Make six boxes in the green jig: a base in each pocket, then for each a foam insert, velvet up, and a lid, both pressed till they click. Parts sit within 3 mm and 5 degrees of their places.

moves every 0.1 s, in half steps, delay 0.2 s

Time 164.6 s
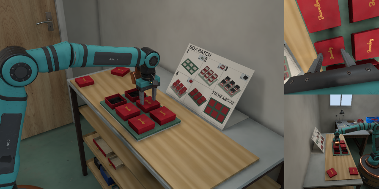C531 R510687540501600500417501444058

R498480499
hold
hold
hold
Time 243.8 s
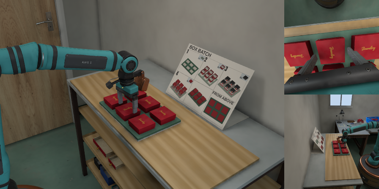C531 R485685524501600500436500577098

R500524500
R498516499
hold
hold
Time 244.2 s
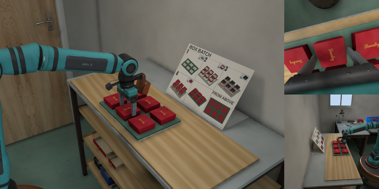C531 R486688524501600500443500582098

hold
hold
R498498499500500500488
hold
hold
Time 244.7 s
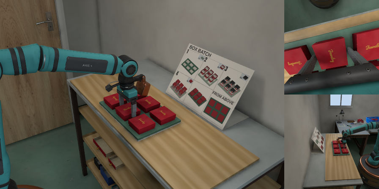C531 R485690524501600500443500582098

hold
R498498499500498500500
R499498497500492500500
R499498497500488500500
R498498499500488500500
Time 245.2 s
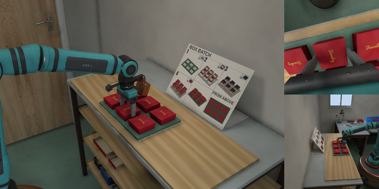C531 R485690524501600500443500582088

R500496500500490500497
R498494499
R498492499
R498488499
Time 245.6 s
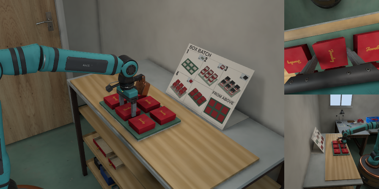C531 R485690524501600500439500580088

hold
R498488499
hold
hold
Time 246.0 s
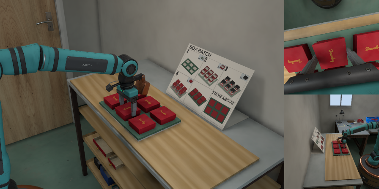C531 R485689524501600500439501579088

R498496499500500500496
R498496499500506500509
R498496499500508500500
R498496499501508498500
R498496499
R498492499
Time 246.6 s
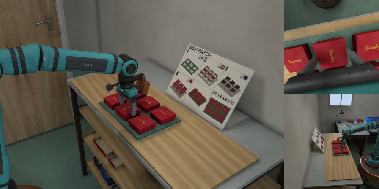C531 R485689524501600500440501580088

R498484499500502500500
R498476499
R498468499
R498462499
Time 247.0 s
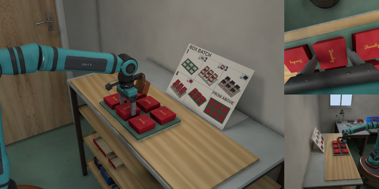C531 R485688524501600500442501582088

R498456499
R498454499
R498466499
hold
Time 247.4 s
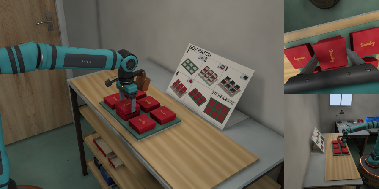C531 R485683524501600500443501582088

hold
hold
hold
R515496479500500500507
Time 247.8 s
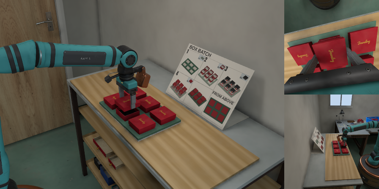C531 R485679524501600500443501582088

R534496455
R557496425
R574498405
R584498393
R589498387
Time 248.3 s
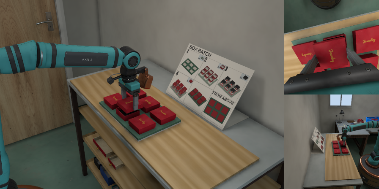C531 R490679519501600500443500582088

R591498383
R592498382
R591502383
R589506387
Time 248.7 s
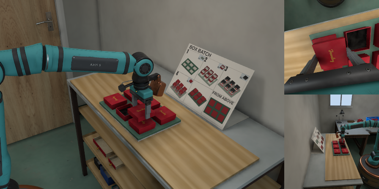C531 R502679504500600500443500582088

R583516392
R576526402
R562544421
R544558443
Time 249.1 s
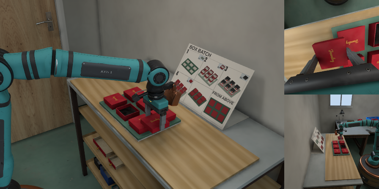C531 R518680483500600500443500582088

R526568467
R511570484
R503560495
R500542500
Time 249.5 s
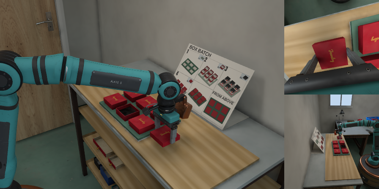C531 R527688472500600500443500582088

R497522500
hold
hold
hold
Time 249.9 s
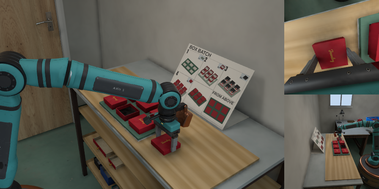C531 R528697472501600500443501582088

R497500500500500500510
hold
hold
hold
